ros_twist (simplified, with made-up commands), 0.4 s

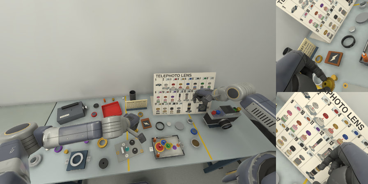R 481 -400 191, 0 0 -100, 99 17 0, 14, tips 15 26 124, 15 68 125, 6 44 74, -10 40 66, -22 39 59. L 390 -20 141, -1 0 -100, -83 56 0, 5, tips 15 -32 124, 16 -58 125, 6 -45 62, -10 -42 56, -22 -42 51. Base. Camera 114 -11 701, 70 -8 -71, -11 -99 0

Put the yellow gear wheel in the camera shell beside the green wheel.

right_twist: {linear: {x: 0.001, y: 0.000, z: 0.000}, angular: {x: 0.00, y: 0.00, z: 0.00}}
right_gripper: {position: 0.014}
right_thumb: {thumb_x: 0.000, thumb_y: 0.000, thumb_z: 0.000}
right_index: {index_x: 0.000, index_y: 0.000, index_z: 0.000}
right_middle: {middle_x: 0.000, middle_y: 0.000, middle_z: 0.000}
right_ring: {ring_x: 0.000, ring_y: 0.000, ring_z: 0.000}
right_little: {little_x: 0.000, little_y: 0.000, little_z: 0.000}
left_twist: {linear: {x: -0.072, y: -0.267, z: -0.031}, angular: {x: 0.00, y: 0.00, z: 0.17}}
left_gripper: {position: 0.000}
left_thumb: {thumb_x: 0.000, thumb_y: 0.000, thumb_z: 0.000}
left_index: {index_x: 0.000, index_y: 0.000, index_z: 0.000}
left_middle: {middle_x: 0.000, middle_y: 0.000, middle_z: 0.000}
left_ring: {ring_x: 0.000, ring_y: 0.000, ring_z: 0.000}
left_little: {little_x: 0.000, little_y: 0.000, little_z: 0.000}
cmd_vel: {linear: {x: 0.000, y: 0.000}, angular: {z: 0.000}}
